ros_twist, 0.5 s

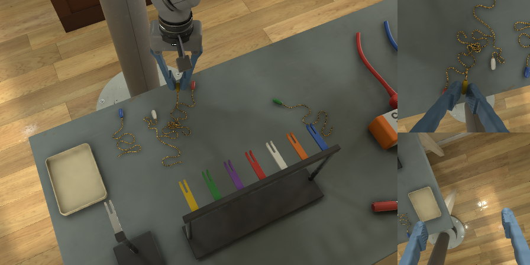R 460 -624 287, 0 0 -100, -42 -91 0, 124. L 495 -151 68, 5 -8 -100, -64 -77 3, 8. Camera 882 -420 732, -35 30 -89, 66 76 0

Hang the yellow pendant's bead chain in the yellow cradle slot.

right_twist: {linear: {x: 0.000, y: 0.000, z: 0.000}, angular: {x: 0.00, y: 0.00, z: 0.00}}
right_gripper: {position: 0.124}
left_twist: {linear: {x: 0.050, y: -0.046, z: 0.101}, angular: {x: -0.36, y: -0.06, z: 0.64}}
left_gripper: {position: 0.009}
